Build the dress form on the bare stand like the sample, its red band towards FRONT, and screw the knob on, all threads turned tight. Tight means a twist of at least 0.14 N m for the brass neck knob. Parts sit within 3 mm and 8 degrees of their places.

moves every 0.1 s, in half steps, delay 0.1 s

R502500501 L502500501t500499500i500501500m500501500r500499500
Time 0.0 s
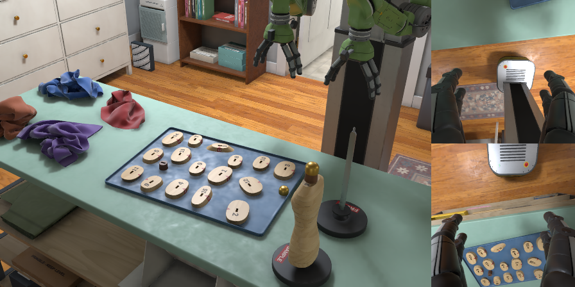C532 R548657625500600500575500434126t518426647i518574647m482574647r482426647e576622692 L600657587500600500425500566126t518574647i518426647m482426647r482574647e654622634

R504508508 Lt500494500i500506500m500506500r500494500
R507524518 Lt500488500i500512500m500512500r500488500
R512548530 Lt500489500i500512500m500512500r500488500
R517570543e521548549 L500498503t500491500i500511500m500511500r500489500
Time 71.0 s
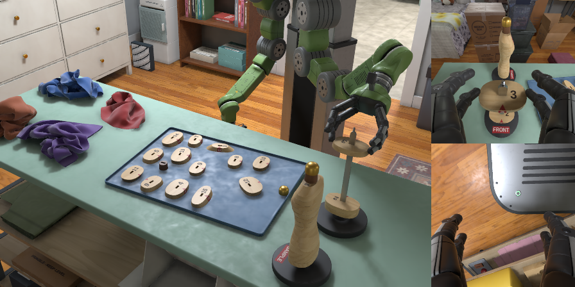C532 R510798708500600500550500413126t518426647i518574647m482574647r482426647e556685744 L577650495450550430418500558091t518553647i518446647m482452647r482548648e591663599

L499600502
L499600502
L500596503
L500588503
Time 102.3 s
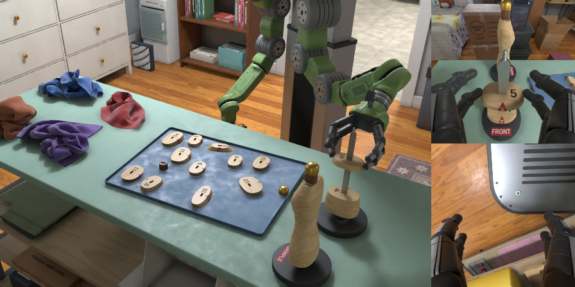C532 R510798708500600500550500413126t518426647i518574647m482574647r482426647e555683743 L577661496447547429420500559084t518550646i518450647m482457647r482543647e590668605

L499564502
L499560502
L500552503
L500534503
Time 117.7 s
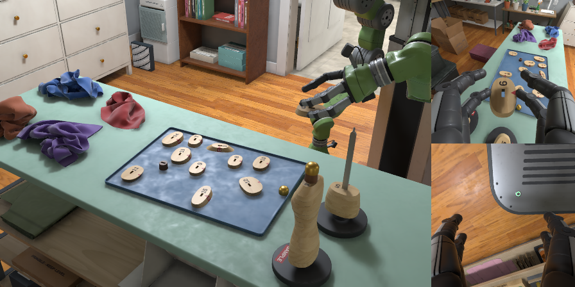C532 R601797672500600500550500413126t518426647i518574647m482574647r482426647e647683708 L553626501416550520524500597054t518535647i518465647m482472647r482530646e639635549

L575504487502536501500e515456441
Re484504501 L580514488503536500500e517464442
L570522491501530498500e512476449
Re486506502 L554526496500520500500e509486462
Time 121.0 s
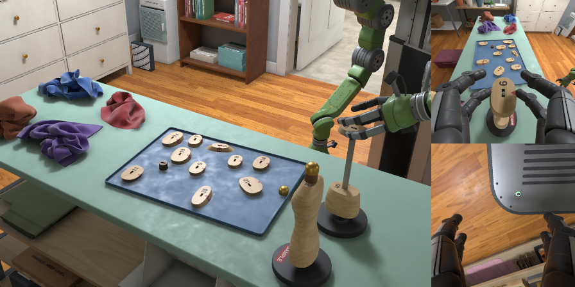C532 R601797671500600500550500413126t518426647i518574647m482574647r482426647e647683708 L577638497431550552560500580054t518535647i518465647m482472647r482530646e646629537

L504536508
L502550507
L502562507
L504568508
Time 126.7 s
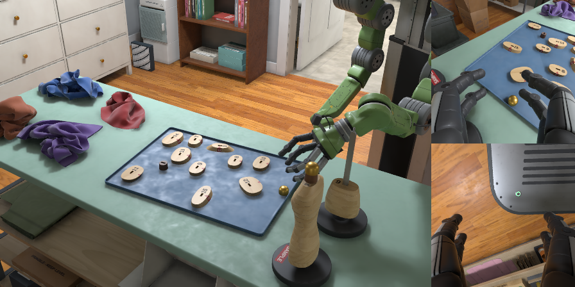C532 R601797672500600500550500413126t518426647i518574647m482574647r482426647e647683708 L547682517418555488485499599058t518537647i518463647m482463647r482536647e647677579

L499502472497490510500
L500502487
hold
L503500502
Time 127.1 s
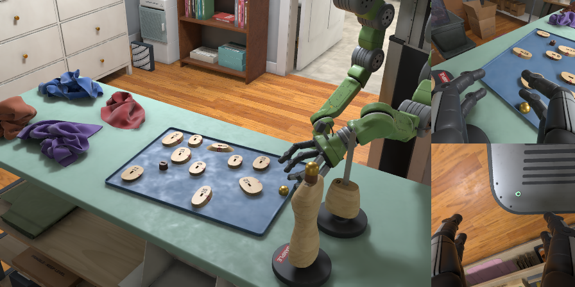C532 R601797672500600500550500413126t518426647i518574647m482574647r482426647e647683708 L546682511415550483480499598058t518537647i518463647m482463647r482536647e648678578

hold
hold
R499500504
R499498504e487498500 L500496503e491500488
R498498503
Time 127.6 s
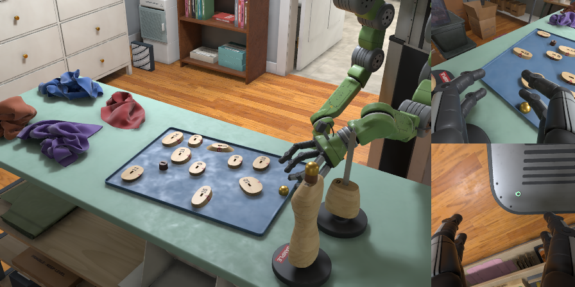C532 R601797672500600500550500413126t518426647i518574647m482574647r482426647e647683708 L546682510415550483480500598058t518537647i518463647m482463647r482536647e648678578

hold
hold
hold
B501499500
B503494500
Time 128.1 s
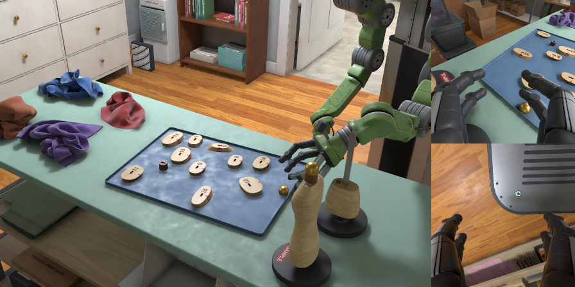C532 R601797672500600500550500413126t518426647i518574647m482574647r482426647e647682707 L546682510415550483480499598058t518537647i518463647m482463647r482536647e648678577

B507487500
B511479500
B515472500
L497500508 B519465500
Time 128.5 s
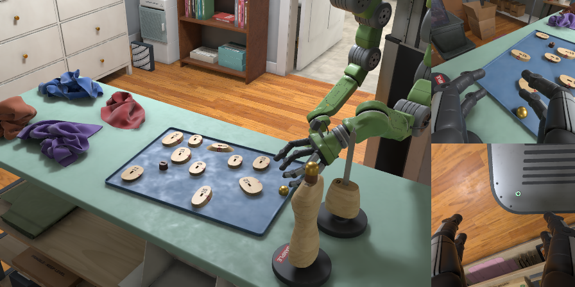C532 R596796675500600500550500414126t518426647i518574647m482574647r482426647e642682710 L542682513415550483480499598058t518537647i518463647m482463647r482536647e642678580

R499502504 B522459500
B525454500
B528450500
B529446499
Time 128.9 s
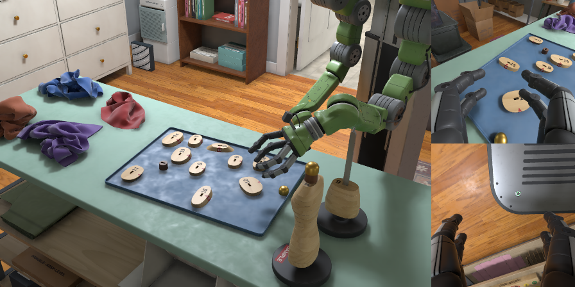C532 R579797685500600500550500413126t518426647i518574647m482574647r482426647e625682721 L525682524415550483480500598058t518537647i518463647m482463647r482536647e625678591

B530442499
B532441500
B534440500
B533439500
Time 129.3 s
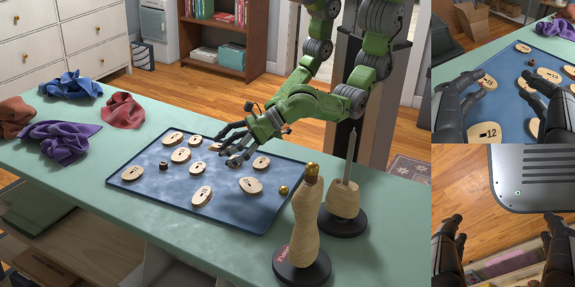C532 R554797700500600500550500413126t518426647i518574647m482574647r482426647e599683736 L500682539415550483480499598058t518537647i518463647m482463647r482536647e600678604

B533439500
B531441500
B530443500
B529447500
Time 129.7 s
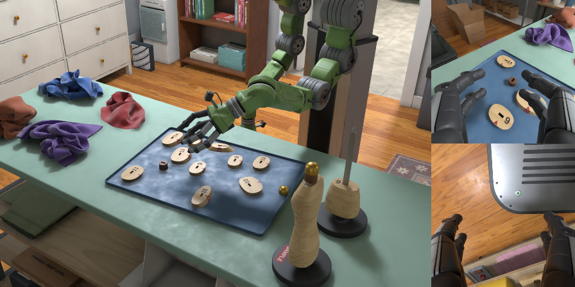C532 R529797716500600500550500413126t518426647i518574647m482574647r482426647e574683752 L474682556415550483480500598058t518537647i518463647m482463647r482536647e575678620

B527451500
B524456500
B521461500
L504496501499500502500 B518467499
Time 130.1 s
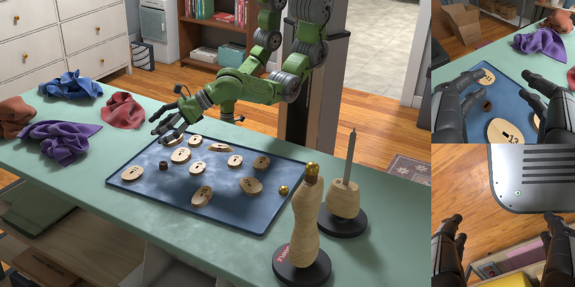C532 R507797729500600500550500413126t518426647i518574647m482574647r482426647e552683765 L452682568415550483480500598058t518537647i518463647m482463647r482536647e553678633

B514474499
L504500498 B510481500
B506488501
hold
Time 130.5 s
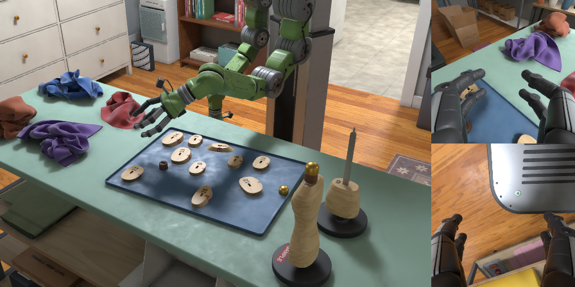C532 R496797737500600500550500413126t518426647i518574647m482574647r482426647e541683772 L440682576415550482480500598058t518537647i518463647m482463647r482536647e542678641

hold
hold
hold
hold
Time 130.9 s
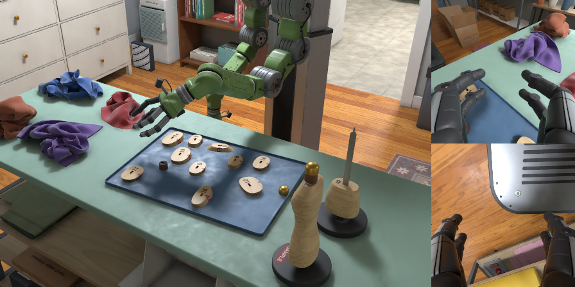C532 R495797737500600500550500413126t518426647i518574647m482574647r482426647e540683773 L440682576415550482480500598058t518537647i518463647m482463647r482536647e541678641

hold
hold
hold
hold
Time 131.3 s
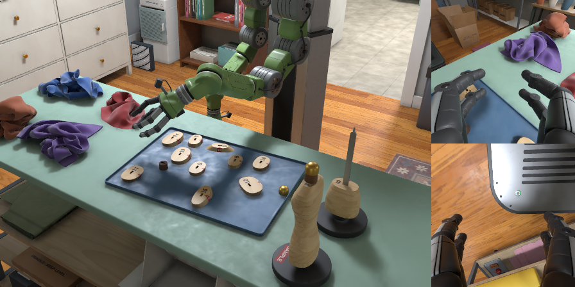C532 R495797737500600500550500413126t518426647i518574647m482574647r482426647e539683773 L440682576415550482480500598058t518537647i518463647m482463647r482536647e541678641

R500496500 L502496501
R500490500e500492500 L502490501e500490500
R502488501e500486500 L502484501e500486500
R502492501 Le500490500
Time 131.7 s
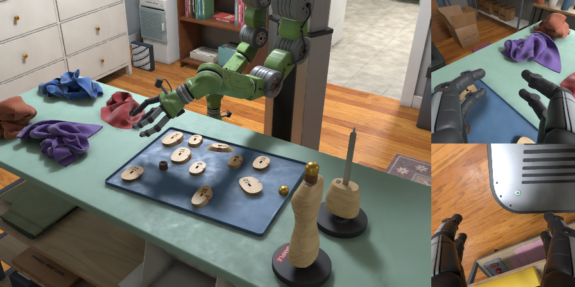C532 R495796737500600500550500413126t518426647i518574647m482574647r482426647e540682773 L440681576415550483480500598058t518537647i518463647m482463647r482536647e541677641

hold
hold
hold
hold
